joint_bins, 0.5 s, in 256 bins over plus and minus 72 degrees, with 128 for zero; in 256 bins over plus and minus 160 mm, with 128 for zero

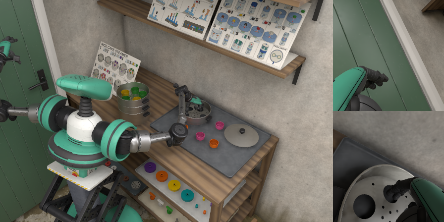R joints 86 39 -62 73 39 -82 59, 709 -300 833, -2 -2 -100, 85 -53 -1, 84, tips 15 -2 125, 23 97 125, 6 97 125, -10 40 66, -21 39 60. L joints 123 115 -7 121 88 -104 35, 149 471 1309, 72 30 -62, -45 -48 -75, 96, tips 15 12 123, 21 -106 124, 4 -106 125, -13 -107 122, -28 -104 102. Torso joints 144. Base. Camera -699 -896 2052, 68 38 -63, 49 -87 0

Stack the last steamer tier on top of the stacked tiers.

125 127 128 127 127 131 129 230 128 128 128 128 128 128 128 128 128 128 128 128 128 128 128 128 128 128 128 128 128 128 255 128 128 128 128 128 128 128 128 128 128 128 128 128 128 128 128 128 128 128
